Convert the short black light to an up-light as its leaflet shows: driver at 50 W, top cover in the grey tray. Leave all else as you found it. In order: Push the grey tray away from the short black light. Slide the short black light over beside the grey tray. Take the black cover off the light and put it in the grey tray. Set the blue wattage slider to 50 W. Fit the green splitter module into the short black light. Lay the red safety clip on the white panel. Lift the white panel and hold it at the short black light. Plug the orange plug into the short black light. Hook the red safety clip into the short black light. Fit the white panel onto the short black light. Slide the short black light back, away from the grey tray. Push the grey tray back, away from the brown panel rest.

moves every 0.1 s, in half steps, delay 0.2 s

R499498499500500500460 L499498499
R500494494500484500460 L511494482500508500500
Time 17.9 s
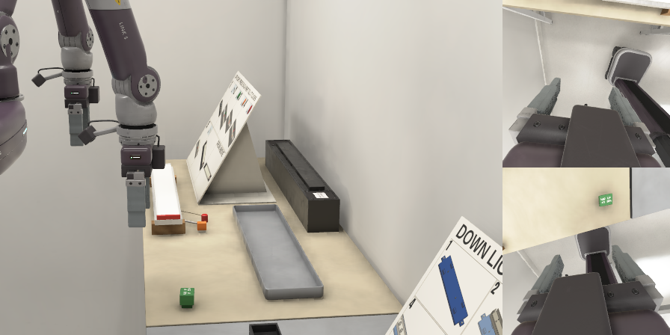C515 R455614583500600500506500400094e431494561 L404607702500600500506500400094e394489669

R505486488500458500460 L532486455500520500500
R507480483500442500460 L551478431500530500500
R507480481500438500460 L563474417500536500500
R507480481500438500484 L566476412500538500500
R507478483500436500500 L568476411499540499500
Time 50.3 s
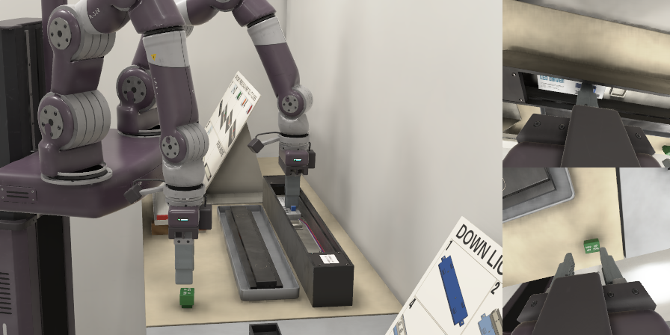C515 R476636569500600500504500400050e456514583 L525636670500600500514500401000e490520683

R507534483 L497440500
R500530494 L497450500
R499520501 L499470501
R499510501
hold
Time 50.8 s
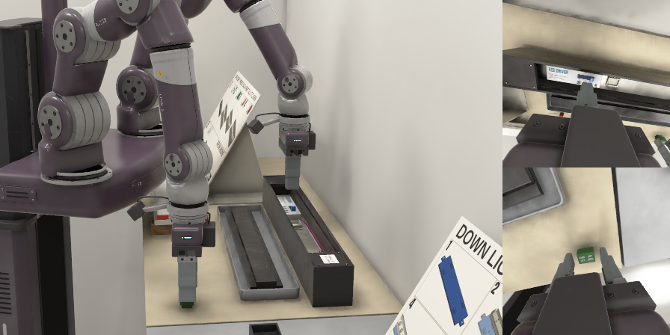C515 R478644566500600500504500400050e460520578 L525624670500600500514500401000e483513685

hold
R499498501500500500460
R497498503500500500460
R499498501500500500462
hold
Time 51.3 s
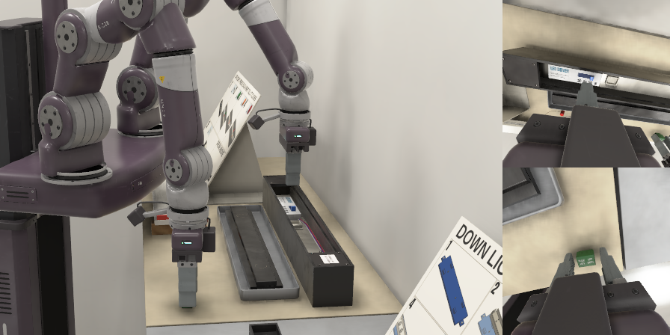C515 R478645566500600500504500400038e461521578 L525623670500600500514500401000e483513685

R499494501
R499472501
R499452501
R497448503 L497498503
R497458503500500500500
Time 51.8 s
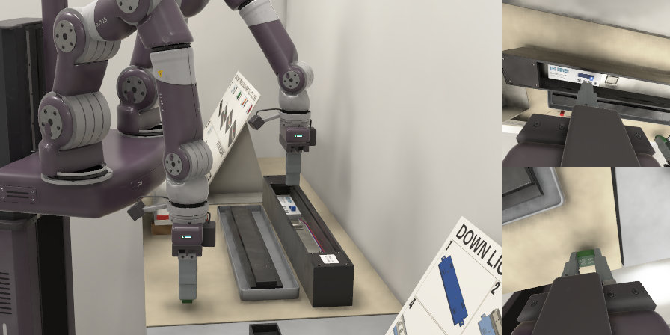C515 R478641566500600500504500400030e460519579 L525623670500600500514500401000e483513685

R499474501
R500490500
hold
hold
hold
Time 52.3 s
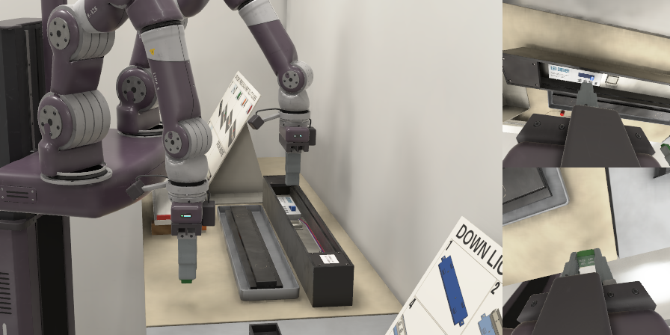C515 R478634566500600500504500400030e454513583 L525623670500600500514500401000e483513685

R512482529500498500500 L491496532
R531466558 L485492561
R542456580500496500500 L483492568
R548454591501496499500 L485494556
R554466597501496499500 L491496532
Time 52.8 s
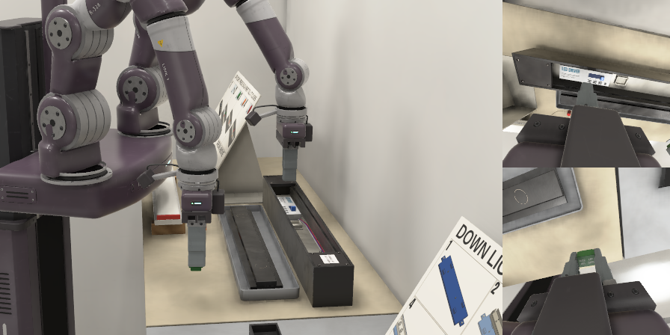C515 R482629574500600499505499400030e454510588 L523622678500600500514500401000e482511689

R556482600503494500500
R559490600
R558496601504496499500 L500498500
R558498604503494497500
R558498604
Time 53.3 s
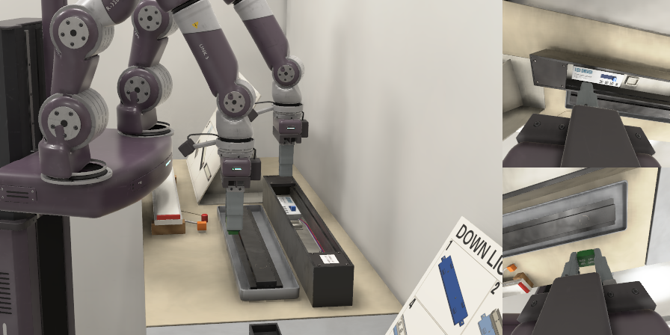C515 R498623601499600499509499400030e457508603 L522622684500600500514500401000e480510692

R558498604503496500500
R560498604503496500500
R560498604503496497500
R558498604503498497500
R558500604
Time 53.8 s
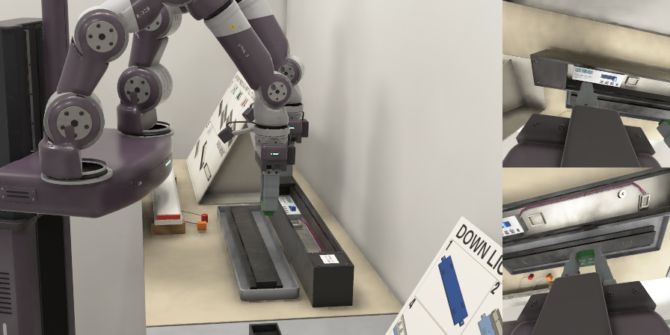C515 R514623630499600499513499401030e467514617 L522622684500600500514500401000e480510692

R555504595
R537518566
R518530535
R505524512
R500512500
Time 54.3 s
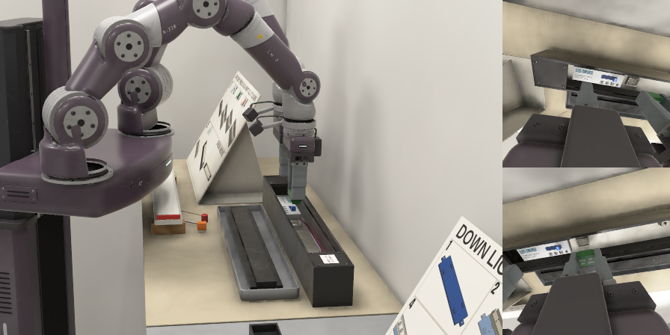C515 R527625653499600499514500401030e476524630 L522622685500600500514500401000e480510692

hold
R497502500
hold
hold
hold
